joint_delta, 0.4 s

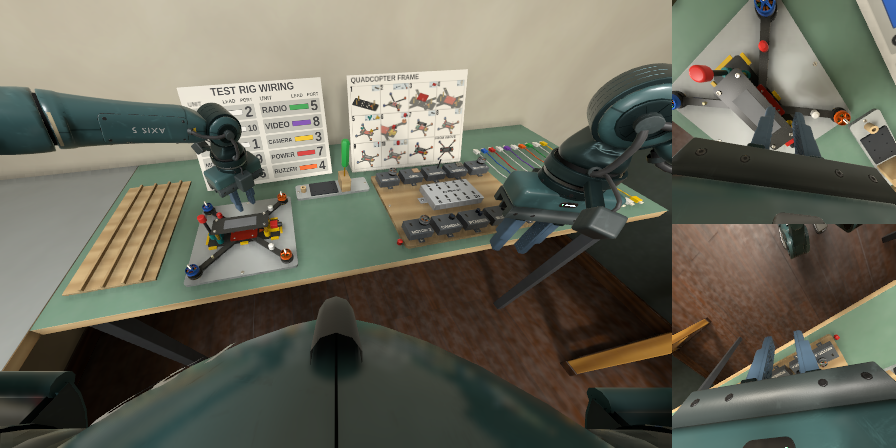R joints 95 74 -80 130 -80 100 67, 330 -284 186, 0 0 -100, 16 99 0, 28. L joints 106 37 -121 87 -83 71 97, 535 234 87, 8 9 -99, 77 -64 1, 26. Torso joints 372. Base. Head 0 48. Camera 108 0 478, 67 0 -74, 0 -100 0

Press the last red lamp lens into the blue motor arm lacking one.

R500500500500500499500500 L501389521595399442373500 B500500500
